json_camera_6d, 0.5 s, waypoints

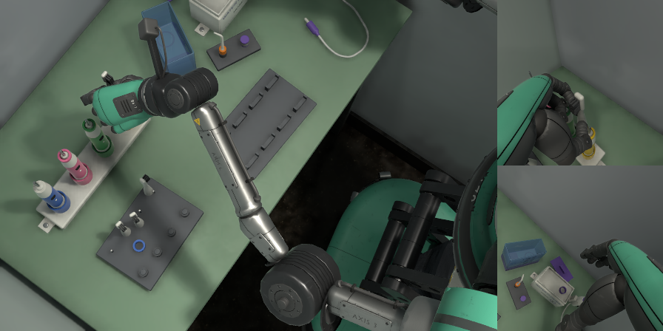R 16 -349 1082, -1 26 97, -91 -41 10, 96, tips 15 -12 123, 21 106 124, 4 106 125, -13 107 122, -28 104 102. L -232 -129 1148, -26 -27 93, 89 -43 13, 2, tips 18 -33 107, 19 -56 109, 7 -45 63, -10 -43 55, -22 -42 51. Base. Camera 1309, 2 -26 -97
{"right": {"position": [0.016, -0.349, 1.082], "rotation": [-0.418, 0.876, -0.239, -0.908, -0.407, 0.096], "gripper": 0.096, "thumb": [0.015, -0.012, 0.123], "index": [0.021, 0.106, 0.124], "middle": [0.004, 0.106, 0.125], "ring": [-0.013, 0.107, 0.122], "little": [-0.028, 0.104, 0.102]}, "left": {"position": [-0.232, -0.129, 1.148], "rotation": [-0.360, -0.862, -0.357, 0.895, -0.428, 0.130], "gripper": 0.002, "thumb": [0.018, -0.033, 0.107], "index": [0.019, -0.056, 0.109], "middle": [0.007, -0.045, 0.063], "ring": [-0.010, -0.043, 0.055], "little": [-0.022, -0.042, 0.051]}, "base": [0.000, 0.000, 0.000]}

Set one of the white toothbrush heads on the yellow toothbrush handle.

{"right": {"position": [0.016, -0.348, 1.081], "rotation": [-0.419, 0.876, -0.239, -0.908, -0.408, 0.095], "gripper": 0.096, "thumb": [0.015, -0.012, 0.123], "index": [0.021, 0.106, 0.124], "middle": [0.004, 0.106, 0.125], "ring": [-0.013, 0.107, 0.122], "little": [-0.028, 0.104, 0.102]}, "left": {"position": [-0.236, -0.132, 1.154], "rotation": [-0.354, -0.865, -0.355, 0.900, -0.418, 0.121], "gripper": 0.000, "thumb": [0.018, -0.041, 0.103], "index": [0.021, -0.047, 0.104], "middle": [0.007, -0.045, 0.063], "ring": [-0.010, -0.044, 0.055], "little": [-0.021, -0.042, 0.051]}, "base": [0.000, 0.000, 0.000]}
